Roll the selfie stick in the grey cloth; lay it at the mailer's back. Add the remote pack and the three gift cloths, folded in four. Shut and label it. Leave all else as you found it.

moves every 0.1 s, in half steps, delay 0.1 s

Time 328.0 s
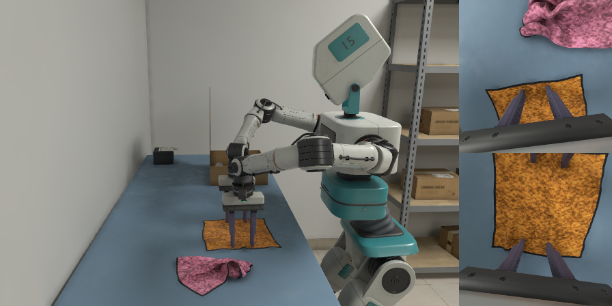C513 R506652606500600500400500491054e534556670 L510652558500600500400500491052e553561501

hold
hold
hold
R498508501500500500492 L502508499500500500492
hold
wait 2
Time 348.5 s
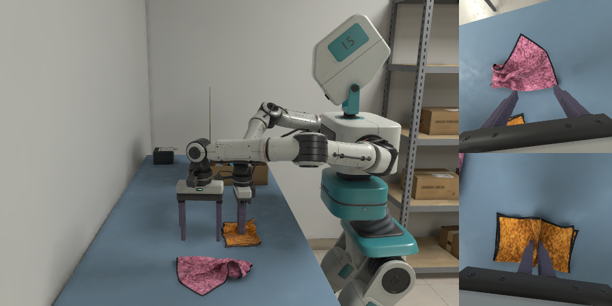C513 R510652582500600500490500600010e537558647 L479633528500600500400500505091e550559505

hold
R501506502500500500504
hold
R501506502502500499495
hold
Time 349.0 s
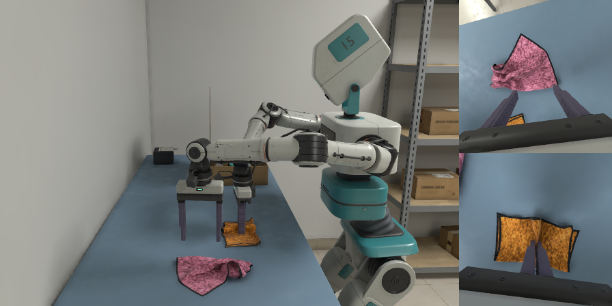C513 R510652582500600499490501600004e537558647 L479632528500600500400500505091e550559505

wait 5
R502504499
hold
R502502499
hold
hold
R500496500
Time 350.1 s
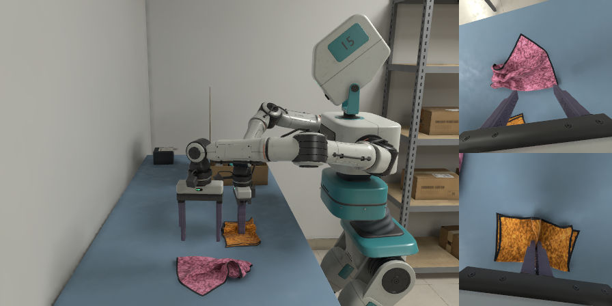C513 R510652582500600500490500600003e537558647 L479633528500600500400500505091e550559505

R500490500
R500480500
R501474502
R501470502
R500468500
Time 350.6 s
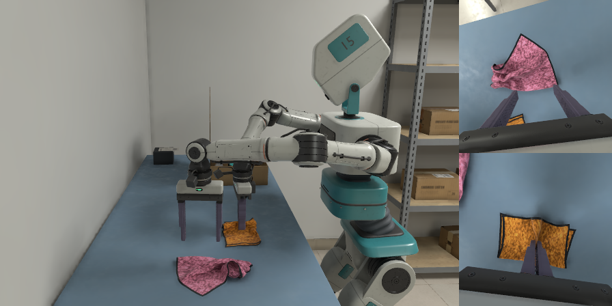C513 R510646582500600500490500600003e538555648 L479633528500600500400500505091e550559505

R499466498
R500464500
R500460500
R501456502
R501454502
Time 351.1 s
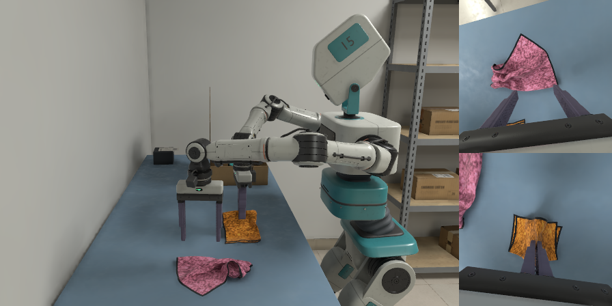C513 R510635582500600500490500600003e539549649 L479633528500600500400500505091e550559505

R501454502
R501454502
R501456504
R500460506
R501464515
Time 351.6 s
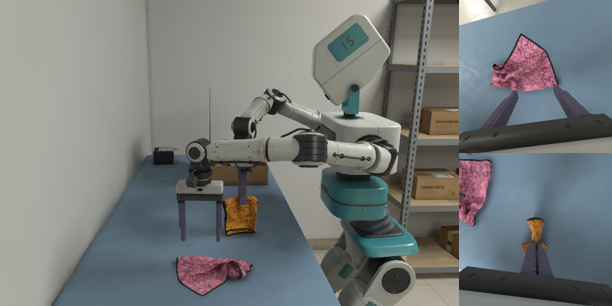C513 R511623583500600500490500600003e541544651 L479633528500600500400500505091e550559505

R504464533500502500500
R507466548
R508474561500502500500
R507486570501504497500
R507494576
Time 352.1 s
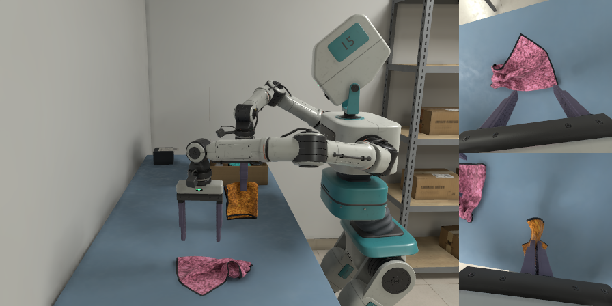C513 R512615597500600500492500600003e542537665 L479633528500600500400500505091e550559505

R508498578502502499500e511482571
R506500585e515484575
R507500589502502499500e517490581
R507500593e522494583
R506500598501502497500e527498586
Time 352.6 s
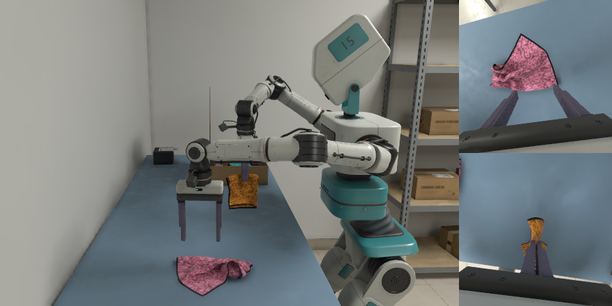C513 R514615621500600500494500600003e546533688 L479633528500600500400500505091e550559505

R507500600
R507500600502502499500
R506500598
R505500594
R504500592502502499500
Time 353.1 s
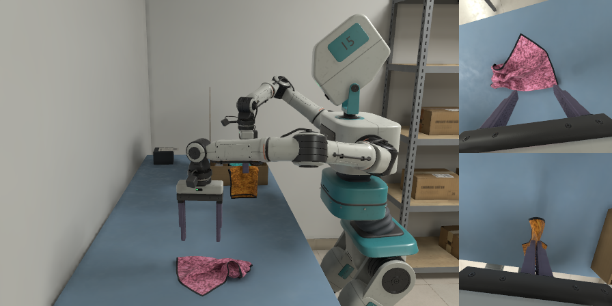C513 R516615648500600500495500600003e556537711 L479633528500600500400500505091e550559505

R504500592e545516564
R504502592e548518561
R504500592e549522557
R504502592
R504502592
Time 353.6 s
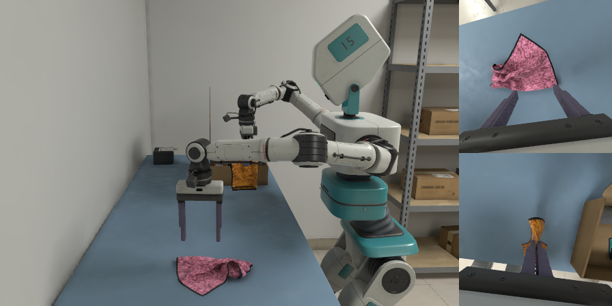C513 R517615674500600500496500600003e570543728 L479633528500600500400500505091e550559505

R504502592e544548550
R505502588
R503502571
R502500551
R501500525
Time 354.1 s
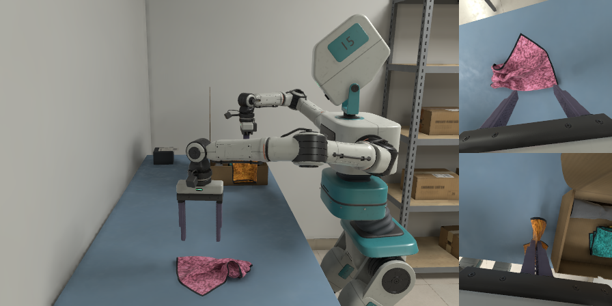C513 R518616696500600500496500600003e580553738 L479633528500600500400500505091e550559505

R500500506500500500500
R500500500
hold
hold
hold
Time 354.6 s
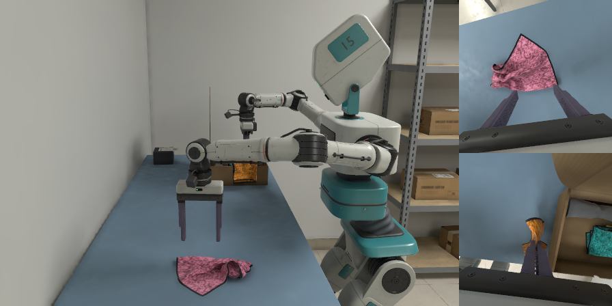C513 R518616696500600500496500600003e580554738 L479633528500600500400500505091e550559505

hold
hold
hold
hold
hold
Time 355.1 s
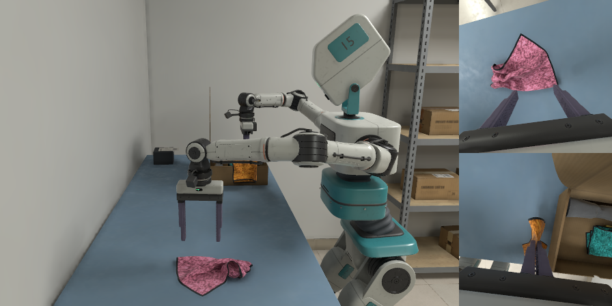C513 R518616696500600500496500600003e580554738 L479633528500600500400500505091e550559505

hold
hold
hold
hold
hold
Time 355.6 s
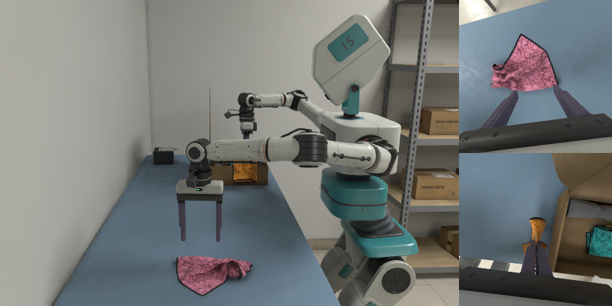C513 R518616696500600500496500600003e580554738 L479633528500600500400500505091e550559505

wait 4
R499500515
R498500530498500501500
R500502547496500500500
R500502558496500500500
R498504558496500500500
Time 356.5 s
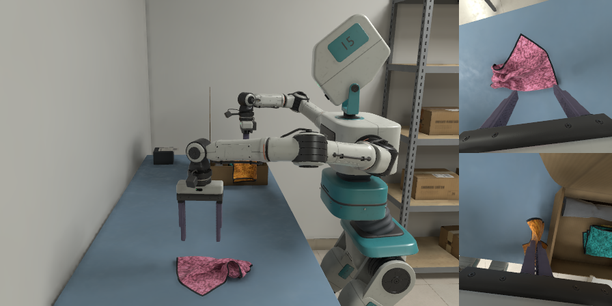C513 R518616704500600497496503600003e585558741 L479633528500600500400500505091e550559505

R499504556496500500500
R499504554496500500500
R499506549496500500500
R498508546494500500500
R497508544494500500500
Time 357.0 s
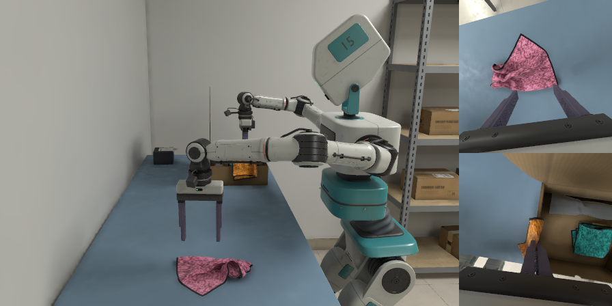C513 R518617719501600492496508600003e589563744 L479633528500600500400500505091e550559505

R498510541494500500500
R497512539494500500500
R498514535494500500500
R499516532496502500500e507502502
R500518528496502501500
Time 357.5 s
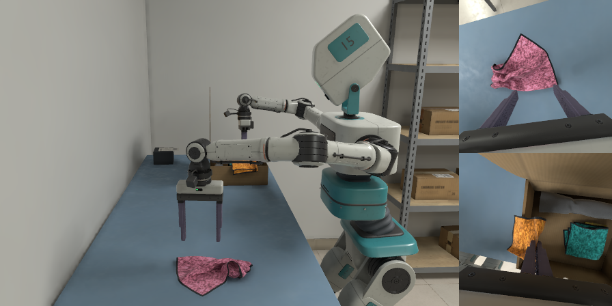C513 R517621730501599485496515599003e591565745 L479633528500600500400500505091e550559505

R498520524496500501500
R499526522496500500500
R499528520496500500500
R498528518496500500500
R498528518
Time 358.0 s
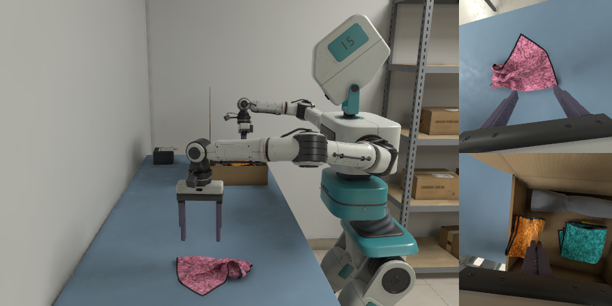C513 R517628736501598481496519598003e591567745 L479633528500600500400500505091e550559505

R500526517496500501500
R499524515
R499524515496500500500
R499524515
R499524515498500501500
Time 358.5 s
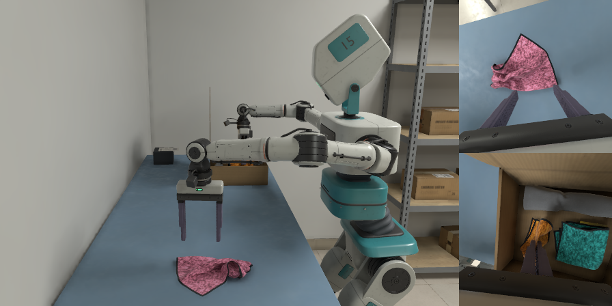C513 R517635741501597477496523597003e590568745 L479633528500600500400500505091e550559505

R500524517498500501500e498512501
R499524522497500499500e491514499
R498522524e490506497
R499522526
R498522529
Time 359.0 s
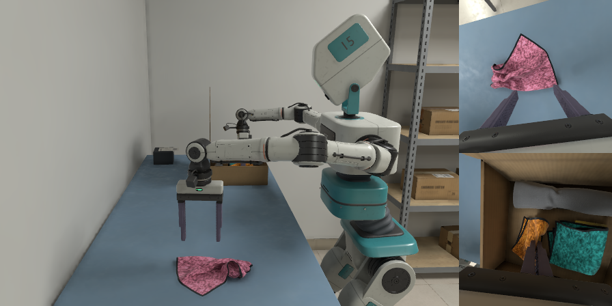C513 R517641747501597476496525597003e588570744 L479633528500600500400500505091e550559505

R499522526
R499520522
R500518517
R499516513
R499514509
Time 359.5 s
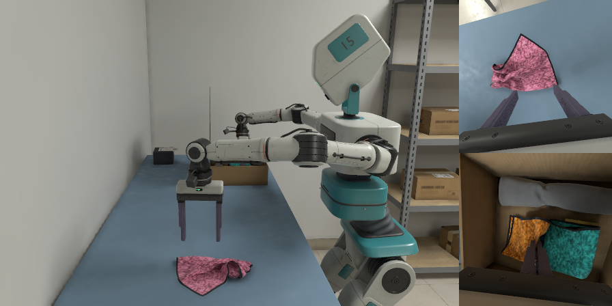C513 R517647753501597476496524597003e585571743 L479633528500600500400500505091e550559505

R500508506
hold
R501504502
hold
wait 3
R500494500
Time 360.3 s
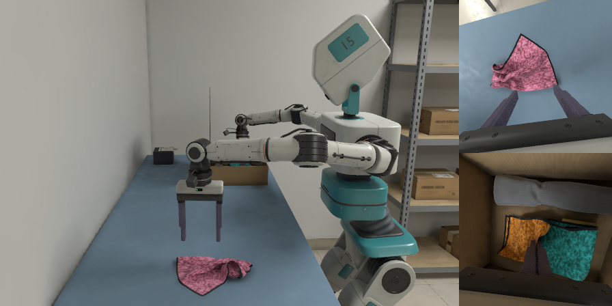C513 R516648754501597476496524597003e585571743 L479633528500600500400500505091e550559505

R501484502
R500476506502500499500
R500470511
R499474513503500501500
R500484517
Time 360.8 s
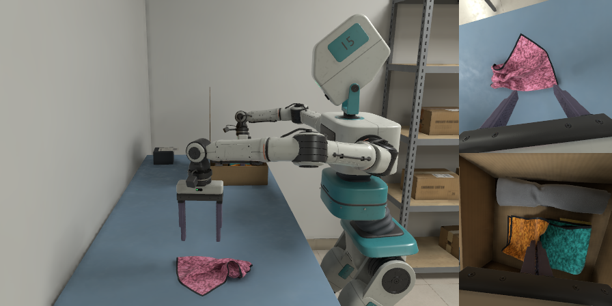C513 R516643756501597477496523597003e585570743 L479633528500600500400500505091e550559505

R498492524502500499500
R498496530502500499500
R498498529 L500500500
R499502526503500501500
R499508520504500500500
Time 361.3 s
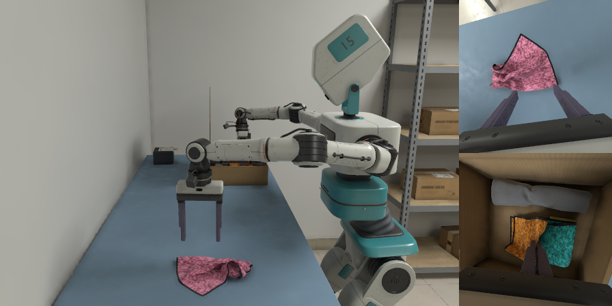C513 R516641763501598478496522598003e581569742 L479633528500600500400500505091e550559505

R499514515504500500500
R500518511
R500516506
hold
hold
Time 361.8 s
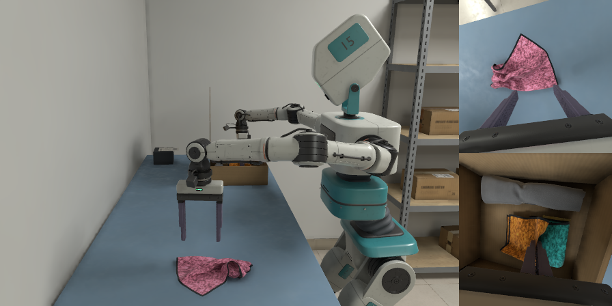C513 R516644766501598481496519598003e580570742 L479633528500600500400500505091e550559505

hold
hold
R501504502502500499500
R501504502504500500511
R501504502
hold
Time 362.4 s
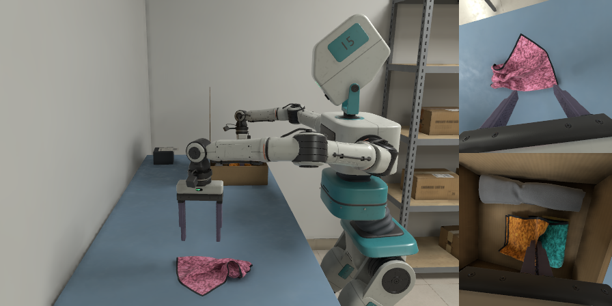C513 R516645766500598483496517598003e581570742 L479633528500600500400500505091e550559505

hold
R498500501500500500512
R499498503502500499500
R500498506504500499500
R500498513506500500500
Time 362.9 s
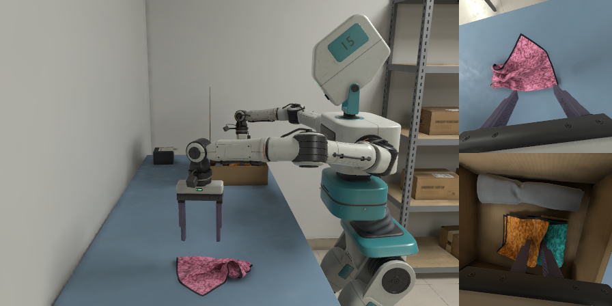C513 R516645767501599484496516599026e581570742 L479633528500600500400500505091e550559505

R500496517509500501500
R499494520509500501500
R499492520509500501503
R499486515509500501500
R500482511509500501500
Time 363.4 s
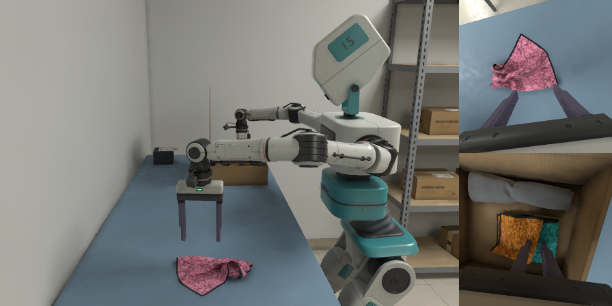C513 R516643772500600492496508600026e582569742 L479633528500600500400500505091e550559505

R498486507506500500500
hold
hold
hold
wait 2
R500490500502500499500
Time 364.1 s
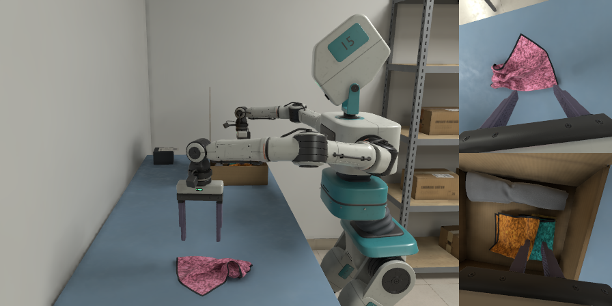C513 R516641773500600495496505600029e582569742 L479633528500600500400500505091e550559505

R501476497504500500500
R500462494506500500500e513484501
R500452489506500500503
R501446478504500500500
R503442469502500499506
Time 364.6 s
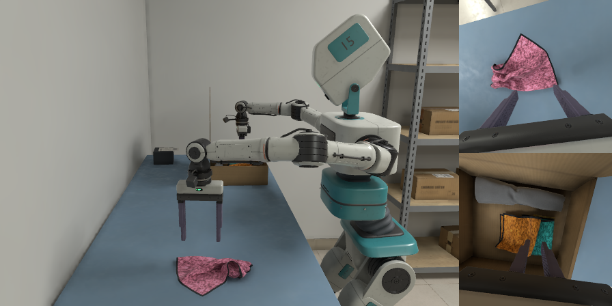C513 R516630770500600500496500600029e586566743 L479633528500600500400500505091e550559505

R503440456
R502444448
R502456442
R504466437497500499505
R503474428
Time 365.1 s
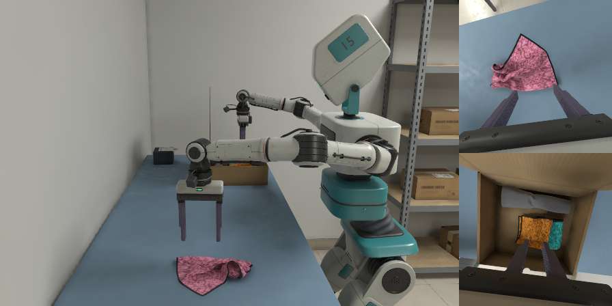C513 R516616755500600500496500600040e589564744 L479633528500600500400500505091e550559505

R501476423500500500503
R500480415e504488499
R501486410
R502492425
R503498444
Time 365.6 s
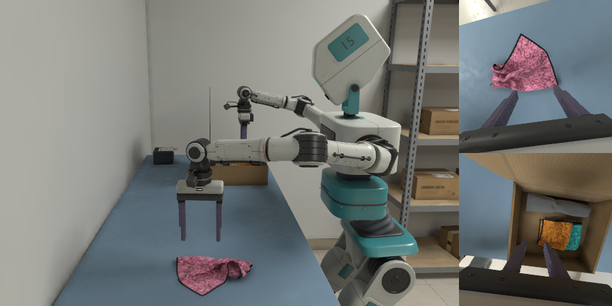C513 R517611733500600501496499600043e589562743 L479633528500600500400500505091e550559505

R502500470
hold
hold
hold
L500514500
